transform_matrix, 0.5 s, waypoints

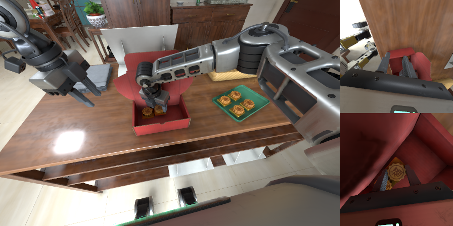R 482 -41 43, 21 -16 -97, -61 -79 0, 48. L 421 168 197, 8 -17 -98, 92 -36 14, 34. Base. Head -12 50. Camera 115 -16 439, 63 -13 -77, -20 -98 0
right matrix: 0.762 -0.613 0.208 0.482 -0.592 -0.790 -0.158 -0.041 0.261 -0.003 -0.965 0.043; gripper: 0.048
left matrix: 0.374 0.924 0.084 0.421 0.918 -0.356 -0.175 0.168 -0.131 0.143 -0.981 0.197; gripper: 0.034
base: 0.000 0.000 0.000
head: -0.202 0.878

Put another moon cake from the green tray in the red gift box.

right matrix: 0.762 -0.614 0.208 0.482 -0.593 -0.790 -0.159 -0.041 0.262 -0.003 -0.965 0.031; gripper: 0.058
left matrix: 0.374 0.924 0.084 0.421 0.918 -0.356 -0.175 0.168 -0.132 0.142 -0.981 0.197
head: -0.200 0.878
